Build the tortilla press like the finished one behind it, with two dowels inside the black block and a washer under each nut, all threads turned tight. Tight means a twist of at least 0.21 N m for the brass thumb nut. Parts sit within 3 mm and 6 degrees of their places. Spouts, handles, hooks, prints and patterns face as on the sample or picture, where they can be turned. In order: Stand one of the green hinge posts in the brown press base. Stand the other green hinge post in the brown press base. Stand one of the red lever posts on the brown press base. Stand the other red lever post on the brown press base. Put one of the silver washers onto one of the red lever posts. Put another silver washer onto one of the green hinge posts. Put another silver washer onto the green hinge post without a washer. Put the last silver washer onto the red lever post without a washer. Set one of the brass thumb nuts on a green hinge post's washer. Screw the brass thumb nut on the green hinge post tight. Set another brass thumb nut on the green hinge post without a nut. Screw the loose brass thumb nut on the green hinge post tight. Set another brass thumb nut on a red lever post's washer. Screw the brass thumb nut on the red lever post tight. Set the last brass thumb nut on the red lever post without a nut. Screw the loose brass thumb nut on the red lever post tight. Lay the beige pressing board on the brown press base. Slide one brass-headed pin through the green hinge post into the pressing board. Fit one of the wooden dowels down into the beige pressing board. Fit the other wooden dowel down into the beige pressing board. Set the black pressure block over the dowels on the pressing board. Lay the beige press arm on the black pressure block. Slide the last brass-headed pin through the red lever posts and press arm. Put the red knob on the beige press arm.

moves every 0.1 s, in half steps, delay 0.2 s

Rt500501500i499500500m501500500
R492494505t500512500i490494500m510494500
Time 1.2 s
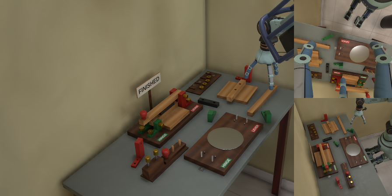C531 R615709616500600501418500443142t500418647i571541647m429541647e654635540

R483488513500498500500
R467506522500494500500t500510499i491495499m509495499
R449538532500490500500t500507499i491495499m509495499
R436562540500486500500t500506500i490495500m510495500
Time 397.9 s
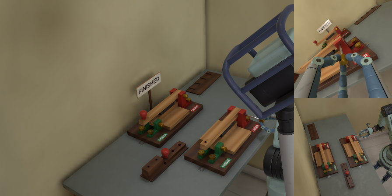C531 R612756601425522562540590516015t500485645i514508646m487508645e633660553

hold
R497500501
R491498506
R485498512
R481500514
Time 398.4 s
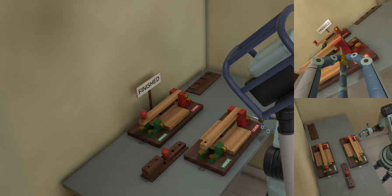C531 R611756601425522562540590516015t500485645i514508646m487508645e632660553

R480500516
R480500516
R480500516
R481500514
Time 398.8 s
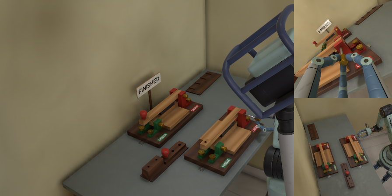C531 R607756605425522562540590516015t500485645i514508646m487508645e628660555

R481500514
R481500514
R481500514
R480500516
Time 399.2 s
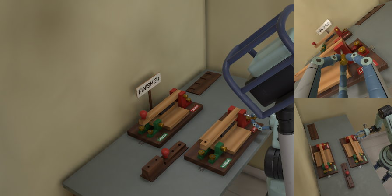C531 R603756608425522562540590516015t500485645i514508646m487508645e624660557

R480500516
R481498514
R483498513
R490500508
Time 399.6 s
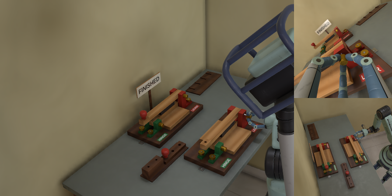C531 R598756611425522562539591516015t500485645i514508646m487508645e621660558

R496500502
Rt501523487i468480473
hold
Rt501517491i475484482m522488486
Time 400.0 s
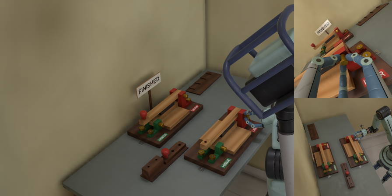C531 R597756612425522562539591516015t500486645i514508646m487509645e620660559

Rt500506497i491494495m508495496
Rt500499500i501500500m499500500
Rt500497500i502501500m498501500
Rt500495500i504502500m496502500
Rt500482501i513507499m487507500
Rt500479502i514508499m486507500
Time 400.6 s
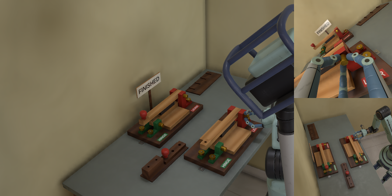C531 R597756613425522562539591516019t500485644i516510647m484510646e620660559

Rt500478503i509505500m491504501
Rt500495501m497501501
Rt500503500i500499500
Ri499499500
